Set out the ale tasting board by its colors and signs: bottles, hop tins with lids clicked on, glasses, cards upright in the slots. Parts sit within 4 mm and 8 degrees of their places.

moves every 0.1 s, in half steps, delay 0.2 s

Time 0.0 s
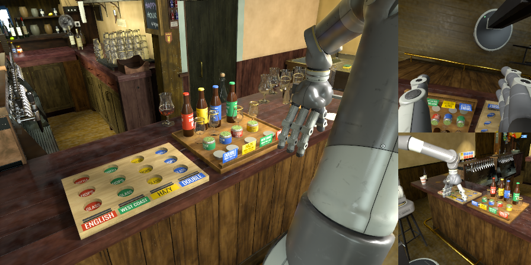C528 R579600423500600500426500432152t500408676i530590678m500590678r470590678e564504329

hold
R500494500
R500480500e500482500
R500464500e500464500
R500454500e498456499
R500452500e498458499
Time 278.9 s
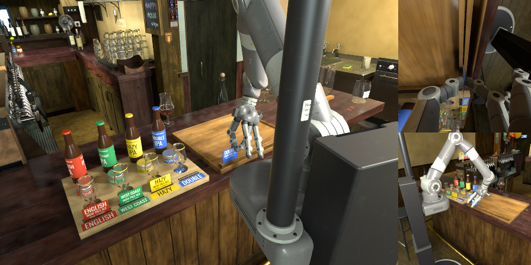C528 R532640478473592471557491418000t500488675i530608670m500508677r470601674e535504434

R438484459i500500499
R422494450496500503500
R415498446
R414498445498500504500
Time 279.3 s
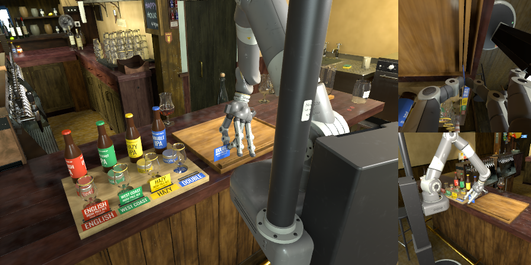C528 R522634471472591471557491418000t500488675i530605672m500508677r470599675e534498426

R414498443498500504500
R418498445498500504500
R424500450498500504500
R440504463498500504500
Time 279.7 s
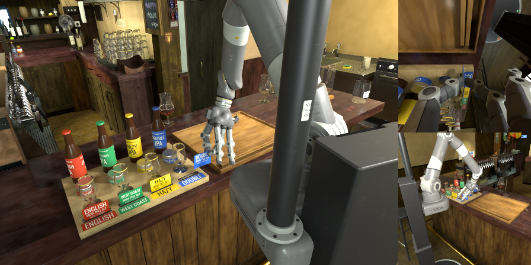C528 R502634458470590469557491418000t500488675i530602674m500508677r470599675e531496418

R466516478
R487518491
hold
hold
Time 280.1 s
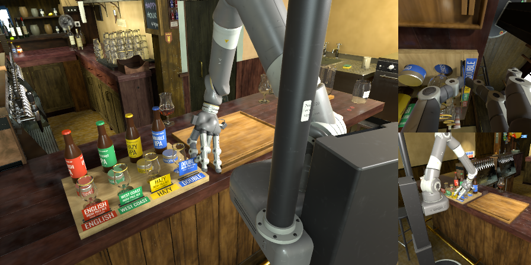C528 R491636451469590468557491418000t500488675i530602674m500508677r470599675e527496414

R503500499
hold
hold
hold
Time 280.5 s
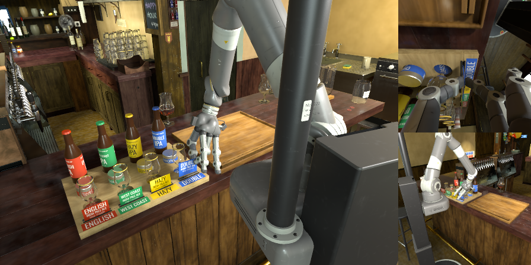C528 R491637451468589468557491418000t500488675i530602674m500508677r470599675e527496415

hold
R502504501497498501500
R501508503495496502500
R501512503497496501500
R501514503
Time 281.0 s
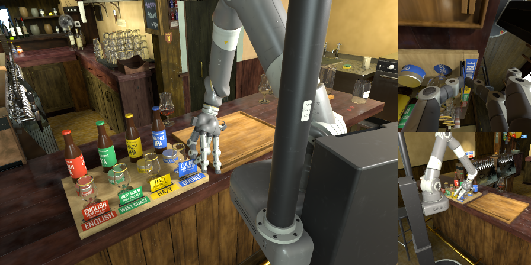C528 R491637451468589467558491419000t500488675i530602674m500508677r470599675e526497415

R502514501
R502512501
R500510500502500496500
R496510498505500494500
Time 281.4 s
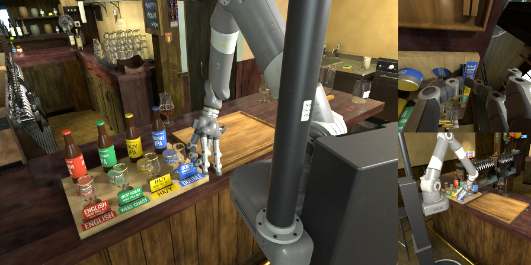C528 R492640451469589466559490420000t500488675i530602674m500508677r470599675e524499418

R496508496505500494500
R497506496503500495500
R498504499502500496500
hold
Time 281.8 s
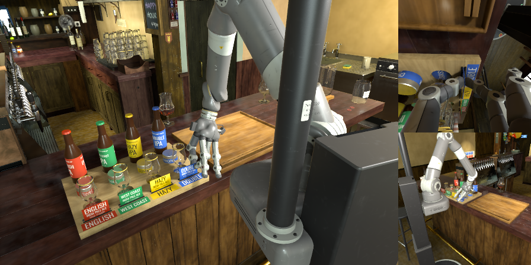C528 R491642451472590468559490420000t500488675i530602674m500508677r470599675e523499417

hold
Rt500507497i500505497m500489495
Rt500503499i500502499m500496499
Rt500499500i500501500m500501500
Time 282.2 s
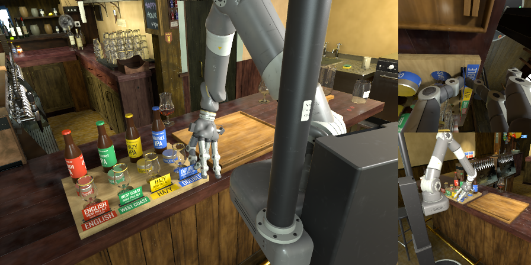C528 R491643451473591469559490420000t500488675i530602674m500508677r470599675e522499416

Rt500498500m500502500
Rt500496500m500503500
Rt500495500i500498501m500504500
Rt500494500i500511493m500506500r500512492
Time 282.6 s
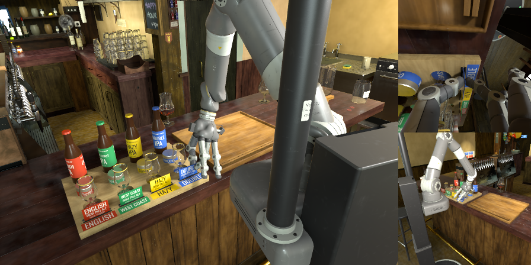C528 R491643451473591469559490420000t500487675i530603674m500510678r470599675e522499416

Rt500496501i500513491r500519488
Rm500504500r500519487
Ri500509493r500514490
R500496500i500511491
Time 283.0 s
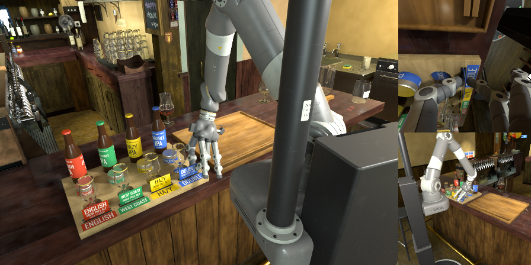C528 R491643451473591469559490420010t500482675i530610669m500515678r470608670e522499417

R500482500
R502464501r500505496
R507442504i500503497r500504496
R512430511t500496500m500504500
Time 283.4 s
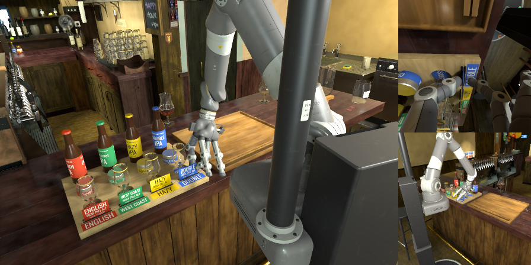C528 R491641451473591469559490420013t500481676i530622660m500517678r470620661e523498416

R528432528t500487500m500513500
R547442544t500479500m500521500
R560450555t500474500m500526500
R565456562t500476500m500523500
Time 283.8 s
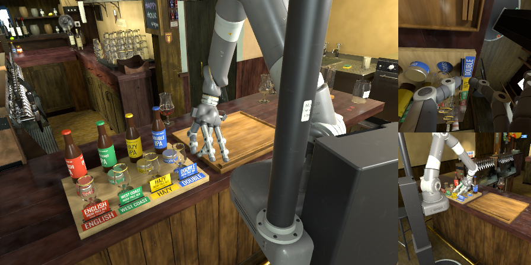C528 R493629453473591469559490420016t500479676i530624657m500519678r470624658e531493410

R567460563
R565460562
R562462558
R558466554
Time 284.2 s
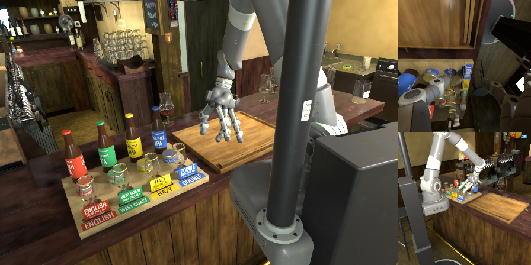C528 R508617467473591469559490420073t500451676i530624657m500548678r470624657e537491412

R543474540
R528482525
R514490512
hold
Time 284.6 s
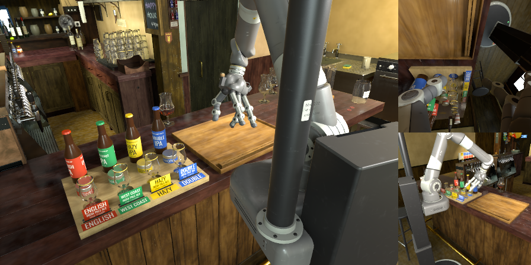C528 R521609479473591469559490420079t500448676i530624657m500550678r470624657e539492417

hold
hold
hold
hold
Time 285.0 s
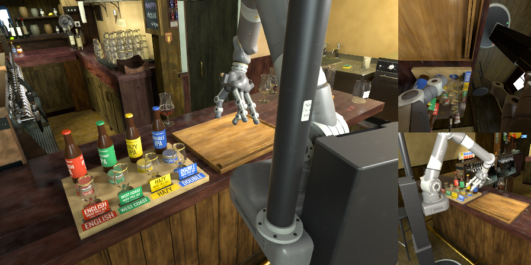C528 R523608480473591469559490420079t500448676i530624657m500550678r470624657e540493418

hold
hold
hold
hold
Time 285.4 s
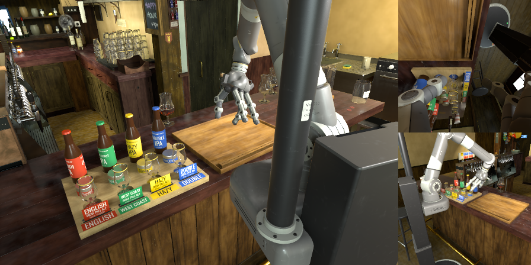C528 R522608480473591469559490420079t500448676i530624657m500550678r470624657e540493418

hold
hold
hold
hold
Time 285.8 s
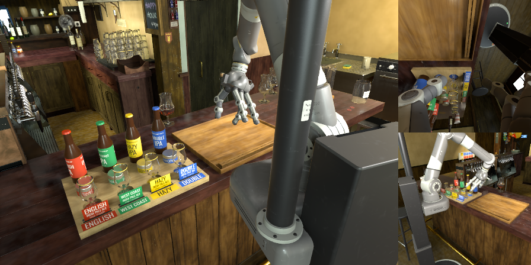C528 R522608480473591469559490420079t500448676i530624657m500550678r470624657e540493418

done
